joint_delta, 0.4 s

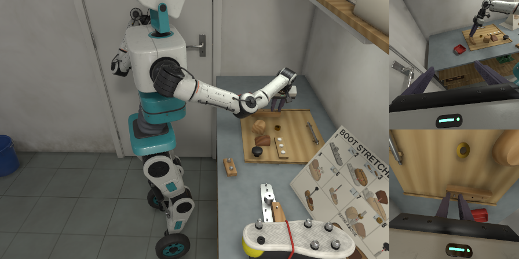R joints 61 8 -50 52 -119 78 140, 625 -28 56, 13 38 -92, -94 34 0, 25. L joints -40 28 108 144 -56 101 -20, 204 378 321, 74 -32 -59, -40 -91 -2, 128. Torso joints 390. Base. Camera -71 -1086 843, 19 78 -60, 97 -26 -4

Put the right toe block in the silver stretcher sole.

R499499499499499498499475 L500500499500500500500500 B500500500
